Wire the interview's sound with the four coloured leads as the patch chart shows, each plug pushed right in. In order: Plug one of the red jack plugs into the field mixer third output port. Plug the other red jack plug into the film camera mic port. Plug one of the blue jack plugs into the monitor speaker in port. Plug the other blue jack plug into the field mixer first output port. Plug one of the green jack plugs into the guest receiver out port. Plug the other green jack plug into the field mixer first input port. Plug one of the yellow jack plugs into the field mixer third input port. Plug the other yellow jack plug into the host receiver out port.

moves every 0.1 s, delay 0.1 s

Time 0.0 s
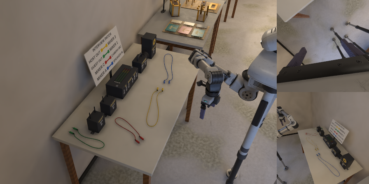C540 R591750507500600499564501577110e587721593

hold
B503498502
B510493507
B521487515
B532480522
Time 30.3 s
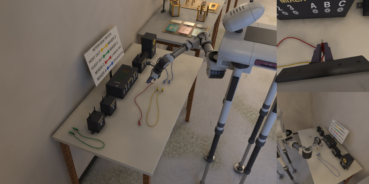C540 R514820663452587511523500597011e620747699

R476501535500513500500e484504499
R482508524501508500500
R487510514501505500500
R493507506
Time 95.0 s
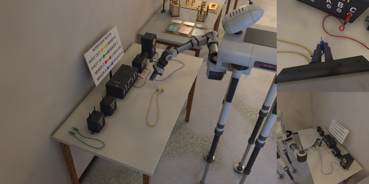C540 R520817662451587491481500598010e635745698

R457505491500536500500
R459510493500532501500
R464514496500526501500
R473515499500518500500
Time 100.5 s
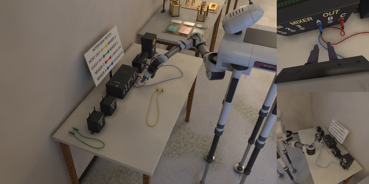C540 R506816658454586520539500592026e606748697

R500500500
hold
B500501500
B500503500
B500507500
B501511500
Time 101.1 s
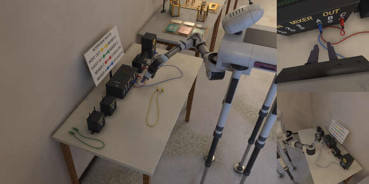C540 R506816657454587519539500592026e606748697

B501515500
B502518500
B502522500
B502525500
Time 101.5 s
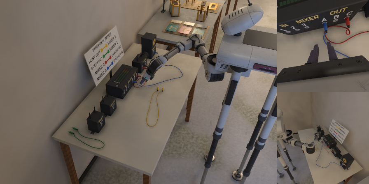C540 R503816652454587519539500592026e604748692

B502528500
B502531500
B502534500
B502537500
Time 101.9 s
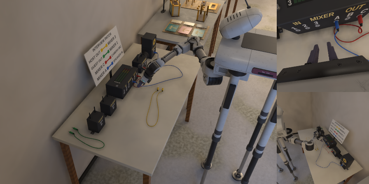C540 R498816642454587519539500592026e598748682

B503539500
B503541500
B503543500
B503545500
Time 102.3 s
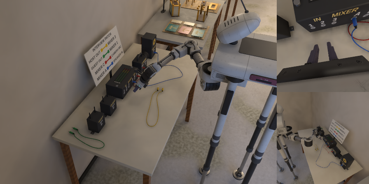C540 R491816628454587520539500592026e591748668

B503546500
B503547500
B503547500
B504548500
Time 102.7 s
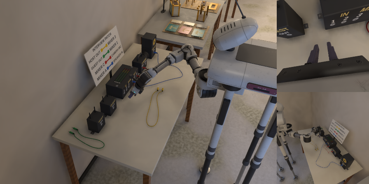C540 R482816612454587520539500592026e582748651

B504548500
B503547500
B503546500
B503546500
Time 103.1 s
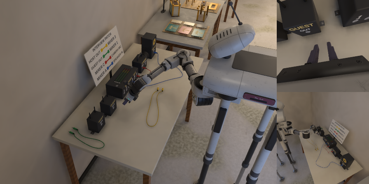C540 R472816592454587520539500592026e571748630

B503545500
B503544500
B503542500
B503540500
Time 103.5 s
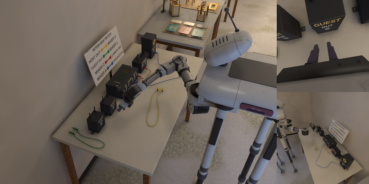C540 R465816578454587520539500592026e565748617

B503537501
B502534501
B502532500
B502529499
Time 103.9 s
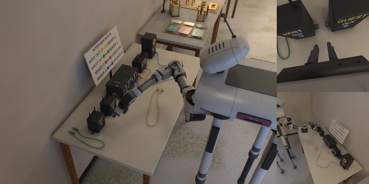C540 R457816564454587519539500592026e557748603

B502526500
B502522500
B501519500
B501515500
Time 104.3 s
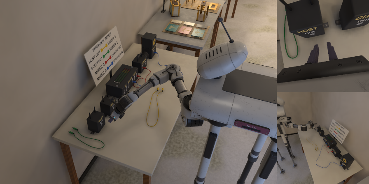C540 R452816554454587520539500592026e552748594

B501512500
B501508500
hold
hold
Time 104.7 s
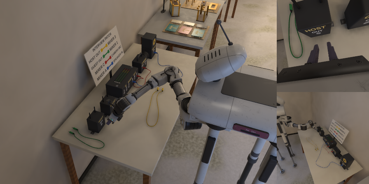C540 R450816549454587520539500592026e550748589

hold
hold
hold
R493497484499501497500
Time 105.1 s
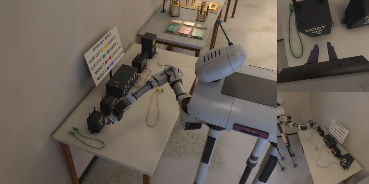C540 R450816549454587520539500592026e550748589

R485495468497502494500
R475493455496503491500e445495482
R469494452495504489500e437495474
R462493453494504488500e434497467
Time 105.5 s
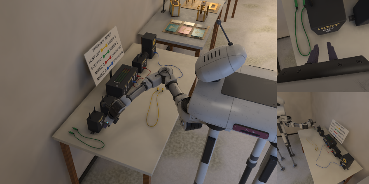C540 R443814536463591517542500591026e530747582

R457496458494504487500e439502464
R451499468493504487500e442508460
R446501477493504488500e447512457
R444505492494504490500e453514456
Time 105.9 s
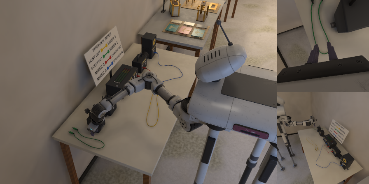C540 R428813522479597511546500589026e511748570

R444508506495503492500e458515455
R447512523496502494500e468515459
R452515534498501497500e472514460
R461518545
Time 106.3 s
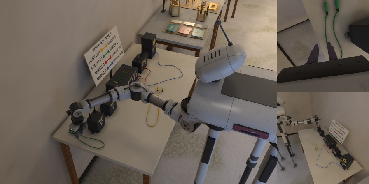C540 R403816524494600503550500586026e491755548

R470518550
R482518550
R491516546
R499513538
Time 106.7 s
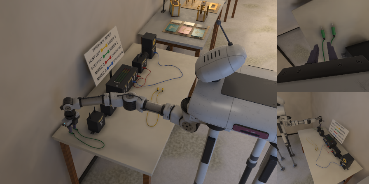C540 R392824541495600502551501586026e485761537

R503510528
R503506516
hold
hold
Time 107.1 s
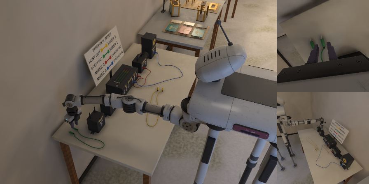C540 R393828551494600503551500586026e486763538

hold
R500500500
R501503499
R501505499500499500500
R501506499
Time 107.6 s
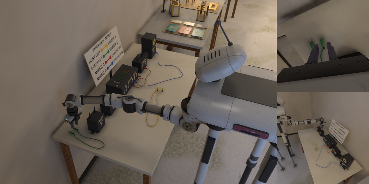C540 R393828551494600503551500586026e486763538

R501505499500498500500
R501506498
R501506499501498500500
R500506498
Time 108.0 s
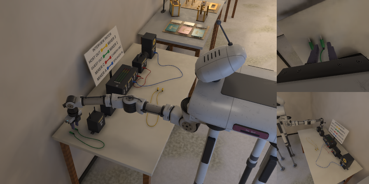C540 R393830550494600503549500587026e487764539

R500505499
R500506499
R500506500
R500505500
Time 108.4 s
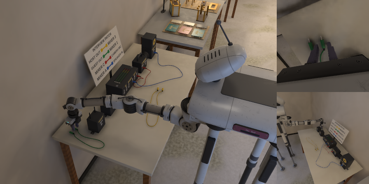C540 R393832550494600504548499588026e487765539

R500504500
R500504500
R500504500
R500504500
